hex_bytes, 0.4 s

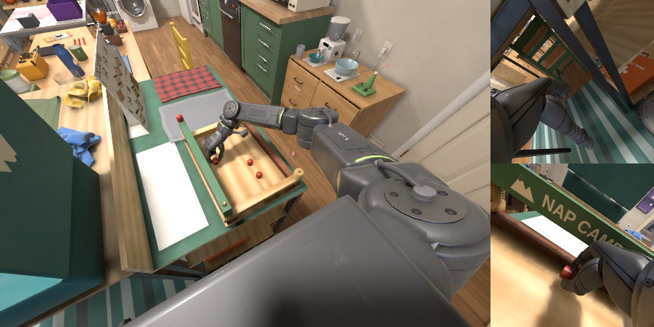R -117 561 398, -4 96 -27, -86 -17 -49, 10, tips 13 23 104, 13 54 105, 5 38 53, -8 35 47, -18 35 43. L -324 718 -142, 0 100 0, 47 0 -88, 81, tips 13 10 103, 18 -89 104, 3 -90 105, -11 -90 102, -24 -88 86. Base. Camera 1437, 0 83 56, 100 0 0

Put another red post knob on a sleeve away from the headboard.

82175E73C800800800FFF800800800800800800800800800800800800800800800800800800800800800000800800800800800800800800800800800800800800800800800800
